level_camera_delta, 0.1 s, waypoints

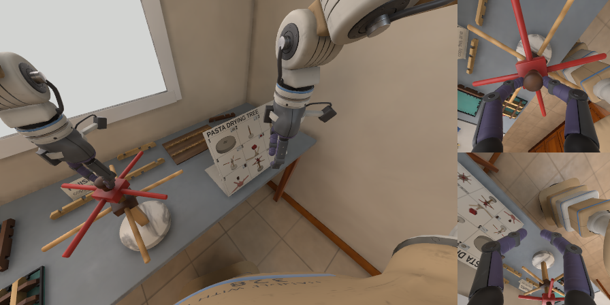R 110 278 257, 0 100 0, -10 0 -99, 22, tips 0 -20 146, 0 19 147. L -308 316 211, 0 100 0, 95 0 -31, 26, tips 0 21 145, 0 -22 146. Base. Camera 613, 0 71 70, 100 0 0

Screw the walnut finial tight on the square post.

R500500500500500501501t500500500i500500500 L501500500500501500499t500502500i500499501 B500500500
